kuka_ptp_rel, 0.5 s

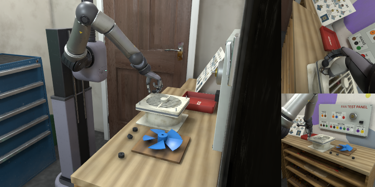R joints 147 22 31 127 -102 -17 67, 431 -4 108, 0 -1 -100, 79 62 -1, 26, tips 13 20 105, 20 59 105, 5 59 105, -8 34 55. Torso joints 697. Base. Camera 803 -1007 463, -38 86 -33, 91 41 0

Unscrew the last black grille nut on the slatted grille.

PTP_REL {A1 -2.77, A2 -15.52, A3 11.03, A4 -5.35, A5 16.15, A6 -35.88, A7 48.93}
GRIP(26.2)
